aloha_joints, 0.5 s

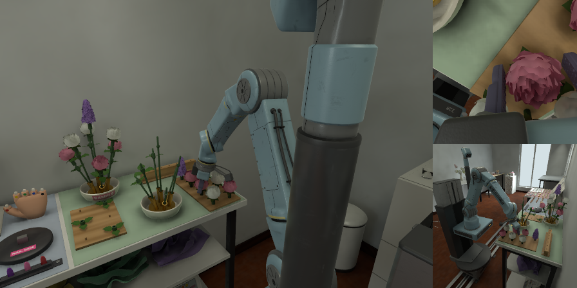R joints 17 25 7 111 1 45 -81, 537 -56 48, 15 17 -98, 76 -65 0, 61. Torso joints 357. Base. Camera -179 392 534, 76 -55 -35, -59 -81 0
[0.289, 0.431, 0.122, 1.938, 0.022, 0.783, -1.420, 0.84, 0.357, 0.000, 0.000, 0.000]

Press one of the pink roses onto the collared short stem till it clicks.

[0.291, 0.432, 0.125, 1.936, 0.020, 0.785, -1.428, 0.58, 0.357, 0.000, 0.000, 0.000]
